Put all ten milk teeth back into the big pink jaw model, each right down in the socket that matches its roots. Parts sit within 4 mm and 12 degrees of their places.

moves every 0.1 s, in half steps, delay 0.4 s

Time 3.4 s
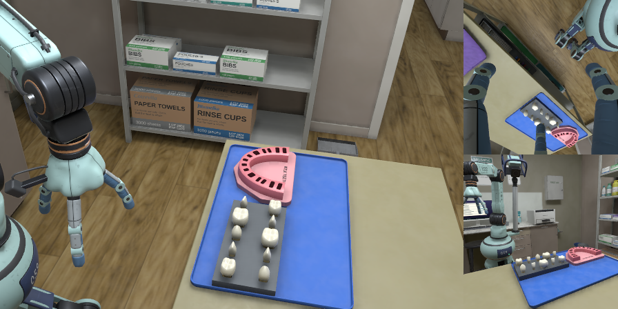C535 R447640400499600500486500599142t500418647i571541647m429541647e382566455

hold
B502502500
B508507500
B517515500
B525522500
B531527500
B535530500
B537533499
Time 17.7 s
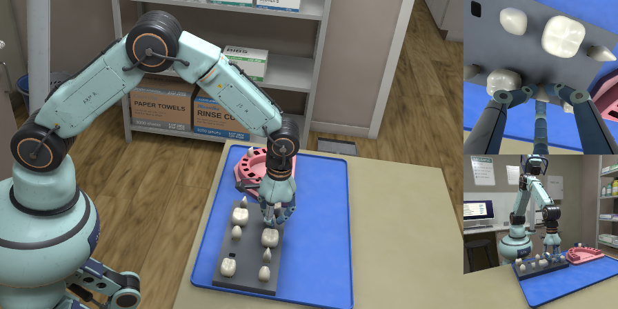C535 R538708476499600500538501593014t500487648i514508647m486508647e468594483

R500490500
R500480500
R500474500
R500472500
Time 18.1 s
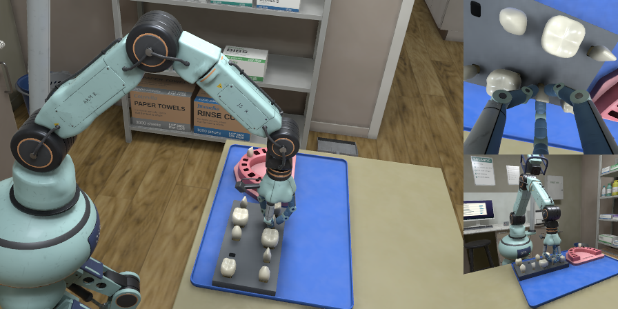C535 R538708476499600500538501593012t500487646i513507646m487507646e468594483

R498460504502502501500
R496448512502504501500
R492446534500506500500
R487452558500508500500
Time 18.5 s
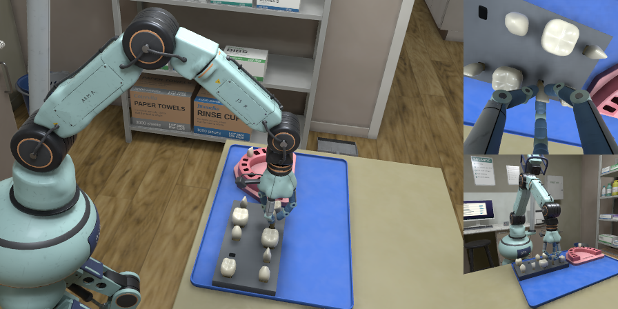C535 R538704476499600500538501593012t500487646i513507646m487507646e467592483

R482462582500508500500
R479472597500508500500
R476480602499508502500
R476486602502506501500
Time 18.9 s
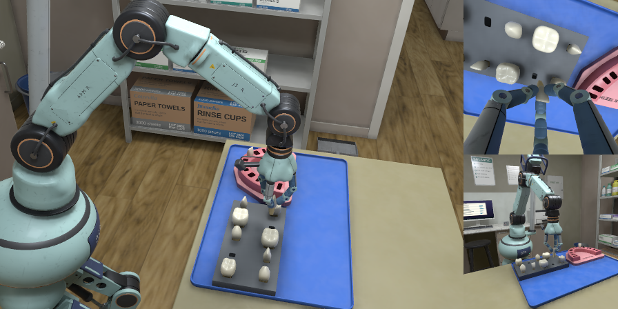C535 R536693481499600500541500591012t500487646i513507646m487507646e462588485

R477492605502506501500
R475496606502508501500
R475498604502508501500
R476502602502508501500
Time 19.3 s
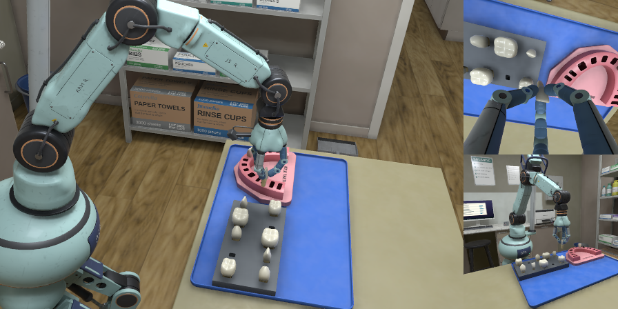C535 R532687502499600499546501589012t500487646i513507646m487507646e456584492

R479510597502508501500
R481518589500506500500
R489522559500506500500
R493524532
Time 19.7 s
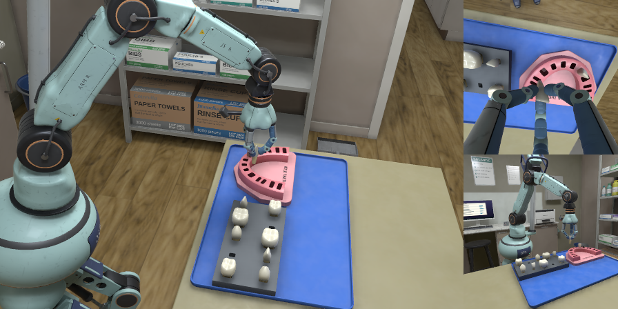C535 R526687524499600499551501586012t500487646i513507646m487507646e454583499

R496516512502502501500
hold
hold
hold
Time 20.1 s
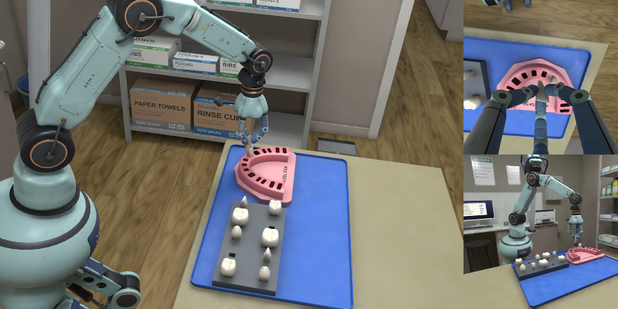C535 R522691540499600499556501583012t500487646i513507646m487507646e455585506

R501510498509498495500
R499522497514494494500
R497528496514494494500
R498528499509496495500
R500526500506498496500
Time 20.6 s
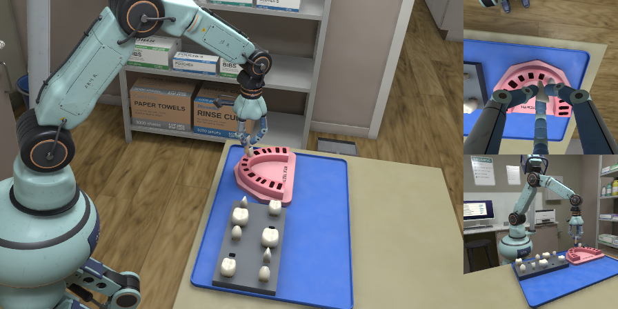C535 R522692541499600500556501583012t500487646i513507646m487507646e455586507

R500520500
R498514499500500500500
R500510500
R500506500
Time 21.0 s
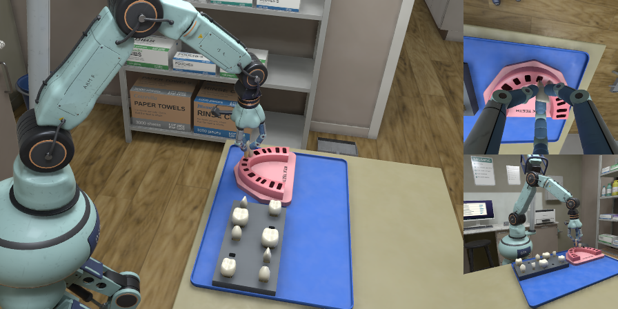C535 R522697541503600509553491584012t500487646i513507646m487507646e455585505

hold
hold
R500512500t500512494i485491491m515491491
R500522500t500514492i481489488m518489489
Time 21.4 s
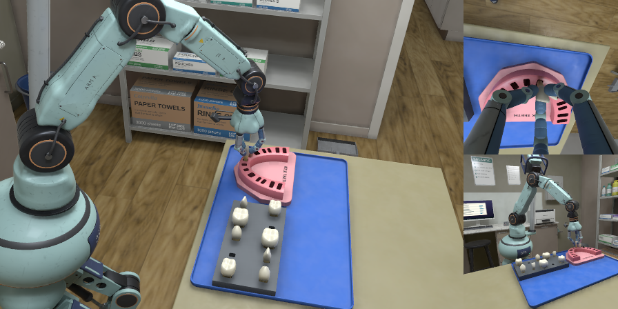C535 R522701541503599510553490584012t500487646i513507646m487507646e457586506

R500528500t500514492m519489489
R502530501
R502530501
R500528500
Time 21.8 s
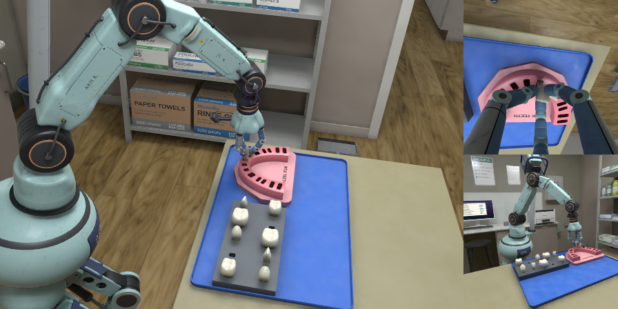C535 R522702541503599510552490585012t500488646i513507646m487507646e457587506

R500524500
hold
hold
R500512500t500507497i490494495m510494495
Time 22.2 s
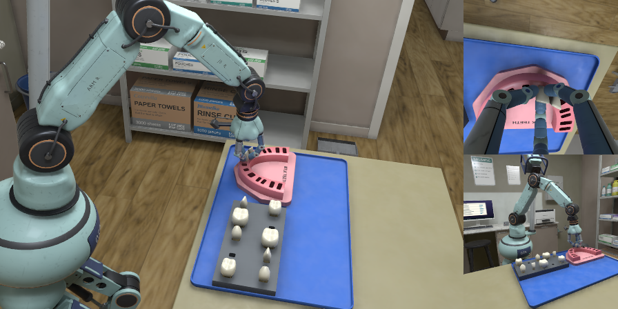C535 R522706541503599510552490585011t500488645i512507646m488507646e459588507

R500504500t500501500i499500500m500500501
R500502500t500498500i502501500m498501500
R500500500t500496500i503502500m497502500
R502488501t500488500i509505500m491505500
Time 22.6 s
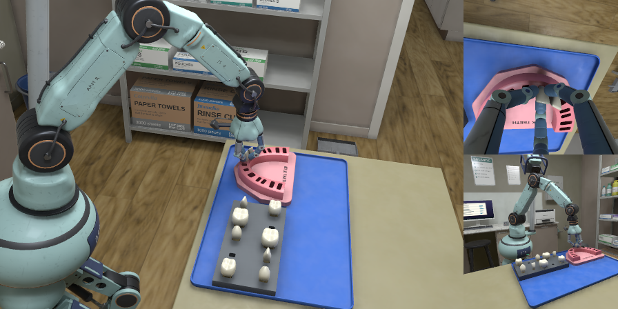C535 R522706541504599510552489584011t500488645i512508645m488507645e459588507

R502472501t500487500i511506500m489506500
R499460497t500490501i507504501m492504501
R499456493497498501500t500496501
R499460475
